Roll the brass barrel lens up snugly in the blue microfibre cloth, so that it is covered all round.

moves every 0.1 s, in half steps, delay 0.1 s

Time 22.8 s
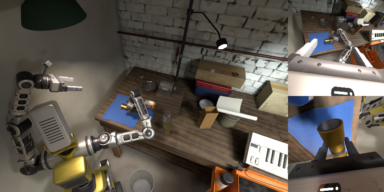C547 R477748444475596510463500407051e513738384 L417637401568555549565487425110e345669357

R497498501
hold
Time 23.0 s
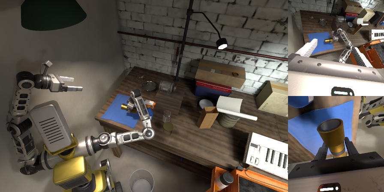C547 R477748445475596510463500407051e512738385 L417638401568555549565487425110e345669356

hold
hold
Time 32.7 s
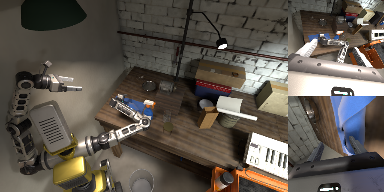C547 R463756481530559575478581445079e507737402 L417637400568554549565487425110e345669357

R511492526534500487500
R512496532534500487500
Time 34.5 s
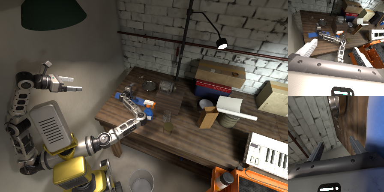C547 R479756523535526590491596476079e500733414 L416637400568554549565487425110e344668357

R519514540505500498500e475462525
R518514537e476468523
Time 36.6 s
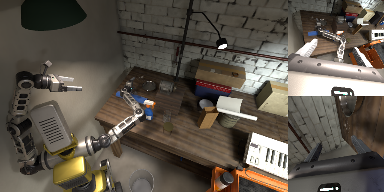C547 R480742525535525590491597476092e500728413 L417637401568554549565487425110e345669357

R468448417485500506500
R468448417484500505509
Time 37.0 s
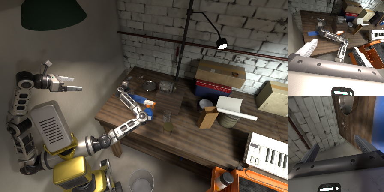C547 R473731507534536587487593467110e503729408 L417637401568554549565487425110e345669357

R482472449
R493492483
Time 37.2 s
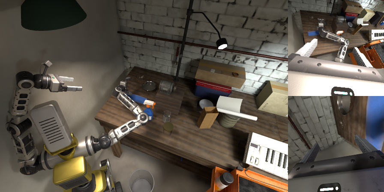C547 R470726499533540586486592463110e503728407 L417637401568554549565487425110e345669357

hold
hold
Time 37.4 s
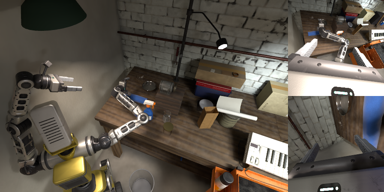C547 R470726499533541585486591462110e503728407 L417638401568554549565487425110e345669357

hold
hold
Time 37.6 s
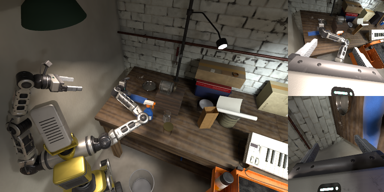C547 R470726499533541585485591462110e503728407 L417637401568554549565487425110e345669357

R500500500
hold
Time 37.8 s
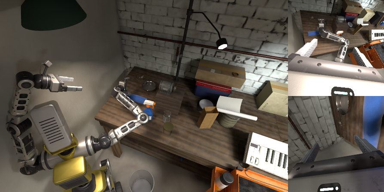C547 R470726499533541585485591462110e503728407 L417637401568554549565487425110e345669357

hold
hold
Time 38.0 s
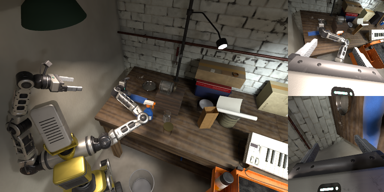C547 R470726499533541585485591462110e503728407 L417637401568554549565487425110e345669357

hold
hold
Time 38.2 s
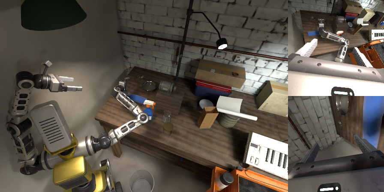C547 R470726499533541585485591462110e503728407 L417637401568554549565487425110e345669357

done
